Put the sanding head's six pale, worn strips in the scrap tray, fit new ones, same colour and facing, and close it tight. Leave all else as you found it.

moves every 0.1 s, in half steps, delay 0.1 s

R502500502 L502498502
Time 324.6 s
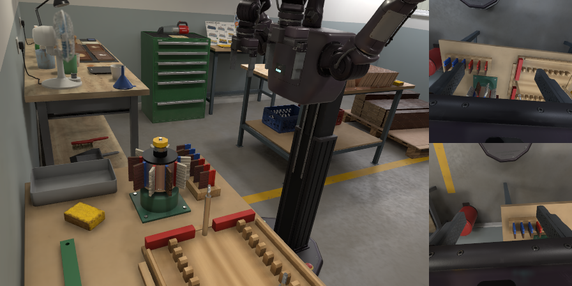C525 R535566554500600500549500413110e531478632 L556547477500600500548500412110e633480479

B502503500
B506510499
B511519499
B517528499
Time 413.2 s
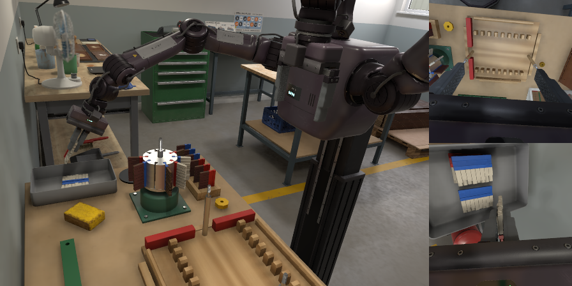C525 R402626472455587479422450463007e489539530 L550547398500600500546500411110e627480397

R506556499500500500523
R506526499500500500500
hold
R504498501
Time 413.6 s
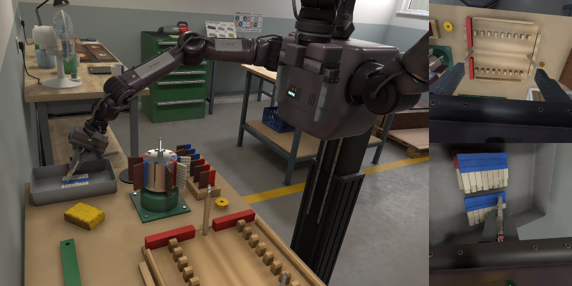C525 R402636471455587478422450462015e489544528 L550547397500600500546500411110e627480397

hold
hold
hold
hold
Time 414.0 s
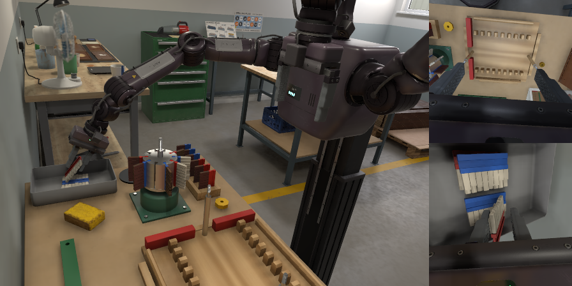C525 R402636471455587478422450462030e489544528 L550547397500600500546500411110e627480397

hold
hold
R504496499
hold
hold
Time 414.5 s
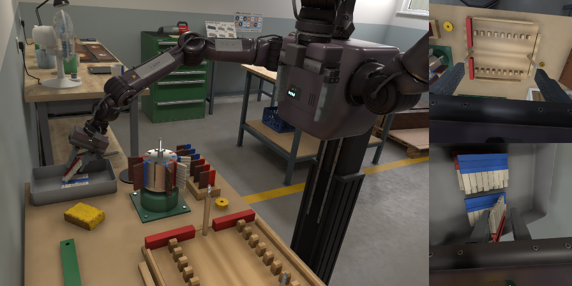C525 R402636471455587478422450462030e489543527 L550547397500600500546500411110e627480397

hold
R518462509
R531424515
R529398513498502500500
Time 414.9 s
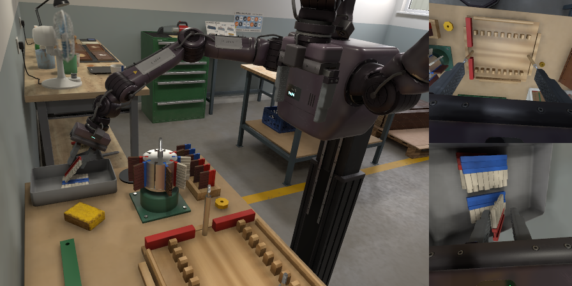C525 R405628472455587478422450462030e489537534 L549547397500600500546500411110e627480397

R526390507498506498500
R541394501494518489500
R566410496491532481497
R592438493485546476500
